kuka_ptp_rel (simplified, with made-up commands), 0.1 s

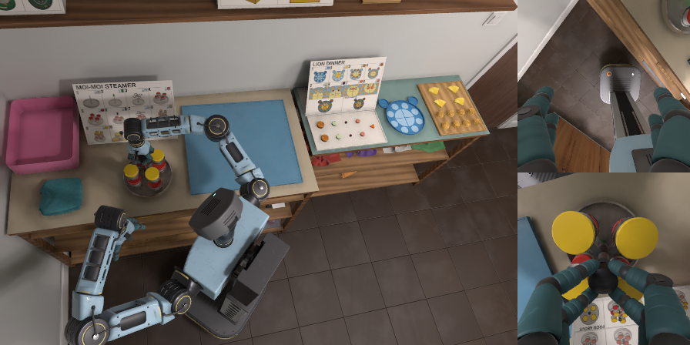R joints 110 25 -107 72 110 -88 11, 557 -134 201, 0 0 -100, 84 55 0, 9, tips 20 -13 130, 19 13 130, -19 13 130, -19 -14 131. L joints 144 53 -104 119 -48 101 -24, 328 179 348, 0 0 -100, 0 -100 0, 112, tips 19 66 131, 19 -66 131, -19 -66 131, -19 66 131. Torso joints 656. Base. Camera -90 299 1607, 14 -43 -89, -83 -55 14

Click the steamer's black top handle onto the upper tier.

R: PTP_REL {A1 -0.38, A2 0.04, A3 -0.05, A4 0.14, A5 -0.27, A6 0.35, A7 0.10}
R: GRIP(0.0)
